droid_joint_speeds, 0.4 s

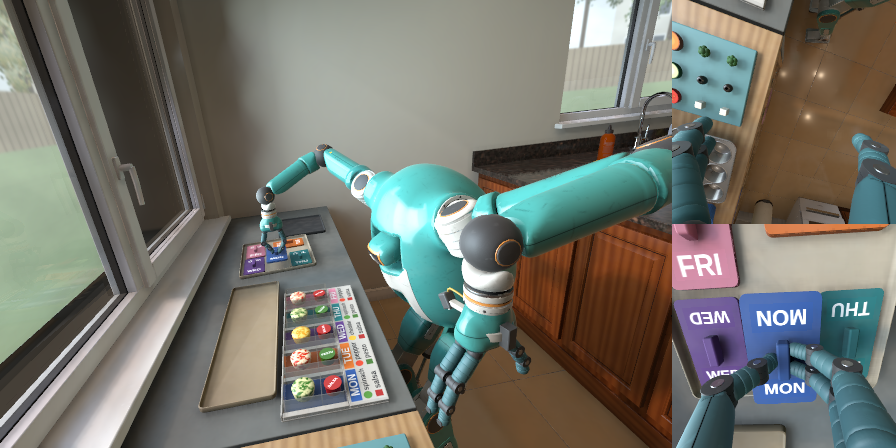R joints 66 111 -62 106 104 -67 -157, 393 -504 65, -2 1 -100, -99 15 2, 9, tips 0 -14 145, 12 12 146, -12 12 146. L joints 90 143 -73 130 -66 78 -168, 252 483 192, -1 2 -100, -100 -5 1, 126, tips 0 83 141, 12 -82 142, -12 -82 142. Torso joints 410. Base. Camera 551 765 604, -30 -89 -34, -93 35 -9

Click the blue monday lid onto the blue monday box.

[0.18, -0.16, 0.30, 0.48, -0.13, -0.32, 1.31, 1.00, 0.000, 0.000, 0.000, 0.000, 0.000, 0.000, 0.000, 0.000, 0.000, 0.00, 0.00, 0.00, 0.00, 0.00, 0.00, 0.00, 0.00, 0.000, 0.000, 0.000, 0.000, 0.000, 0.000, 0.000, 0.000, 0.000, 0.000, 0.000, 0.000, 0.000]
